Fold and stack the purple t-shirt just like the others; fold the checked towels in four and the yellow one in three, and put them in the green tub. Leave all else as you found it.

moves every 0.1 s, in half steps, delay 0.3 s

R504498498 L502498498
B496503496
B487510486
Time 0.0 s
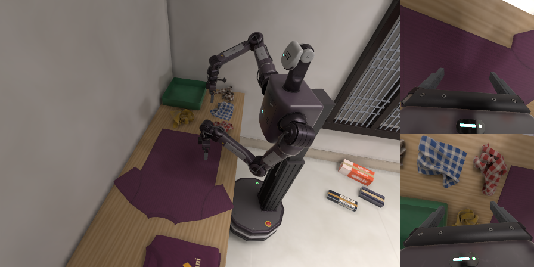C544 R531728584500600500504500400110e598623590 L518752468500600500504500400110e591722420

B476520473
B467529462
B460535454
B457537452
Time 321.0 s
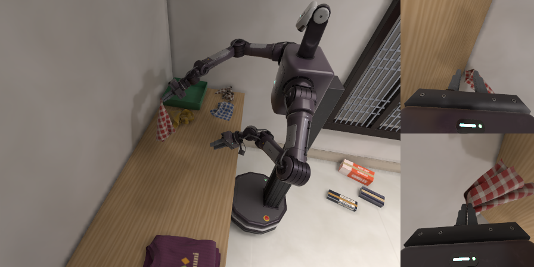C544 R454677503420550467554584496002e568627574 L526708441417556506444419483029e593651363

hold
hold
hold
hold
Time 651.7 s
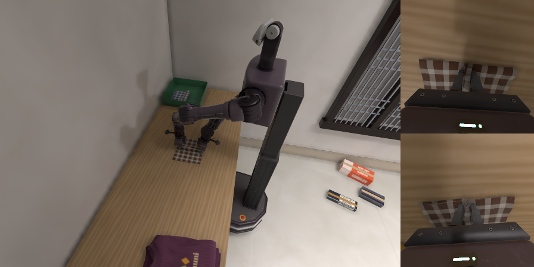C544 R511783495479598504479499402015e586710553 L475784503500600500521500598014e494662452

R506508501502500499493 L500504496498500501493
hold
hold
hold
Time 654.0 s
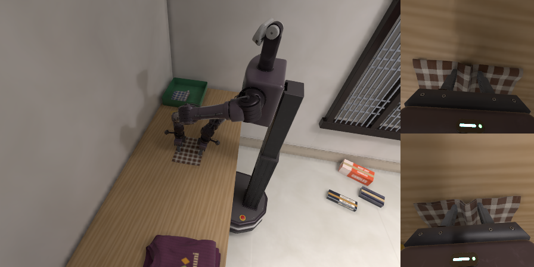C544 R512783495479598504479500402048e586710553 L475784502500600500521500598048e494662453

hold
R504508502
R504508502502500499509 L502504499500500500509
R506506501
hold
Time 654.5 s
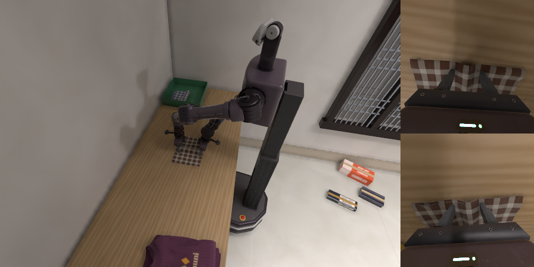C544 R512783495479598504480500402059e586710554 L475784502500600500521500598059e494662452

R504506502499500498500
R504508502499500498505 L502502499498500501505
hold
R506506501 L503504501
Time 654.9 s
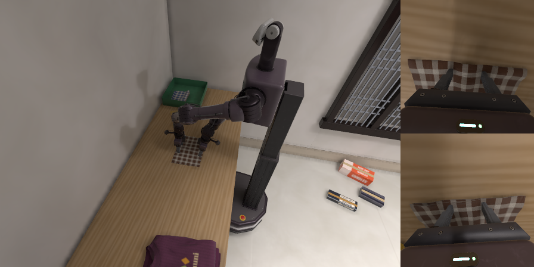C544 R512783495479598504479500402067e586710553 L475784502501600500521500598068e494662452

hold
hold
L502504499500500500500
hold
hold
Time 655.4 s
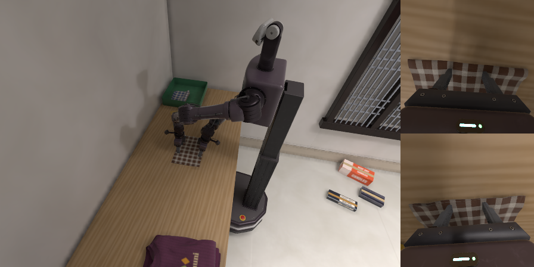C544 R512783495480598504479500402072e586710553 L475784502500600500521500598072e494662453

R502498503 L503492498
R499488503500500500497 L503482498500500500496
R500484500 L502480499
R502486499500500500485 L504482500501500502485
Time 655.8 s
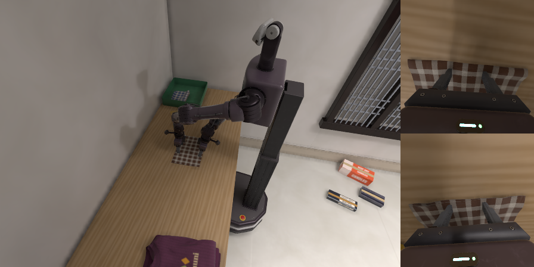C544 R512783495480598504480500402072e587710553 L475783502500600500521500598073e494661452

R503492501 L506488499
R503496501
L504498500
hold
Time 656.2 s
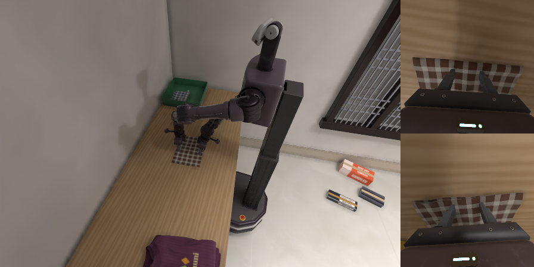C544 R511780495480598504479500402057e587710553 L475780502500600500521500598058e492659450

hold
R502498499500500500492 L502498499500500500492
R502500499 L502500499
hold
hold
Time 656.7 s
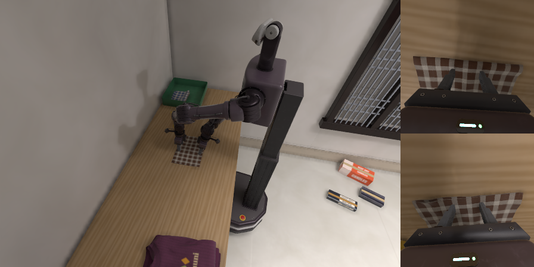C544 R511780495480598504479500402057e587710553 L475780502500600500521500598058e492659450

hold
hold
hold
R503502501 L502502499
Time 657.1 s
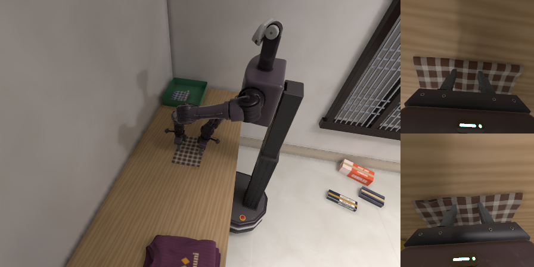C544 R511780495480598504479500402049e587710553 L475780502500600500521500598050e492659450

R503504501 L502506499
R501504502 L503506501
R500506500 L503506501
R502506499 L502506499
R503504501 L502506499
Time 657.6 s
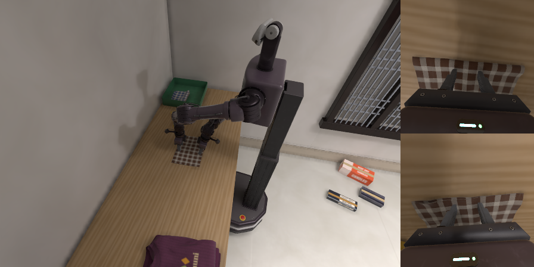C544 R511781495480598504479500402049e587710553 L475781502500600500521500598050e493660450

hold
hold
hold
R502502499
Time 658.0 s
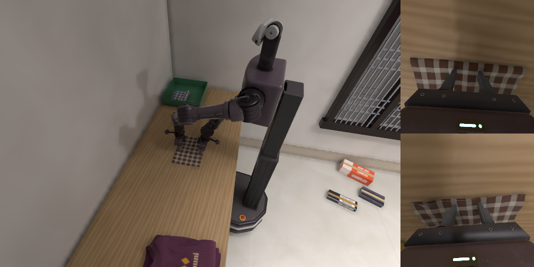C544 R511782495480598504479500402049e587710553 L475782502500600500521500598050e493661451

R502504499 L502502499
R500506500
R500506500 L503502501
R500508500500500500493 L503500501500500500493
L502502499
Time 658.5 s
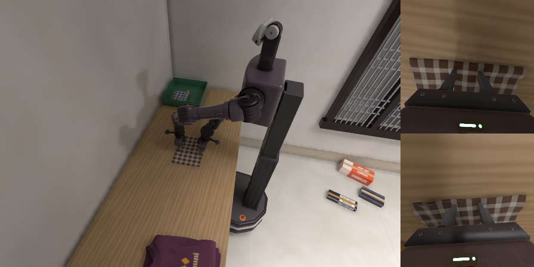C544 R511783495480598504479500402049e586710553 L475783502500600500521500598050e493661451

hold
R503506501 L500502500
hold
L502502499
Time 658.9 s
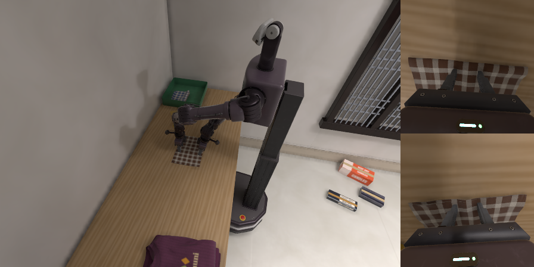C544 R511783495480598504479500402043e586710553 L475783502500600500521500598043e494662451

R504506502500500500493 L502502499498500501493
L502502499
R502508503 L502504499
R502508503500500500497
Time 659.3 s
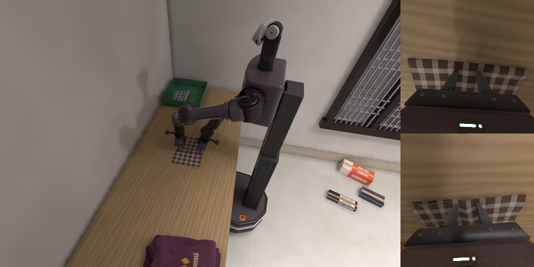C544 R511783495480598504479500402036e586710553 L475784502500600500521500598036e494662452

hold
hold
L502506499
hold
